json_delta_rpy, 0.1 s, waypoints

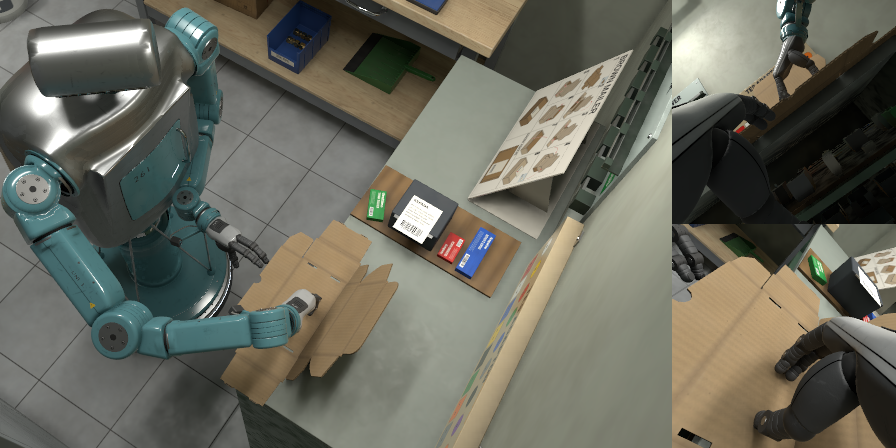R 585 -92 868, 2 -1 -100, 11 99 -1, 46, tips 15 16 124, 21 76 126, 4 78 126. L 401 -14 775, 81 -14 -57, -57 3 -82, 96, tips 15 28 114, 21 -122 114, 4 -121 116. Base. Camera 815 -506 2209, -19 43 -88, 85 52 8

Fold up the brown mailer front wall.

{"right": {"position": {"x": -0.4, "y": 0.1, "z": -14.9}, "rotation": {"roll": -2.0, "pitch": 0.3, "yaw": -0.3}, "grip": 0.56, "thumb": {"thumb_x": 0.2, "thumb_y": 0.1, "thumb_z": 0.0}, "index": {"index_x": -0.1, "index_y": 17.3, "index_z": 0.1}, "middle": {"middle_x": -0.1, "middle_y": -1.1, "middle_z": 0.1}}, "left": {"position": {"x": 2.1, "y": -1.6, "z": -3.4}, "rotation": {"roll": -0.1, "pitch": -0.3, "yaw": 1.1}, "thumb": {"thumb_x": 0.6, "thumb_y": 0.4, "thumb_z": -0.3}, "index": {"index_x": 0.1, "index_y": 0.8, "index_z": -0.2}, "middle": {"middle_x": 0.0, "middle_y": 0.3, "middle_z": 0.4}}, "base": {"forward": 0.6, "left": 0.0, "turn_left": 0.0}}
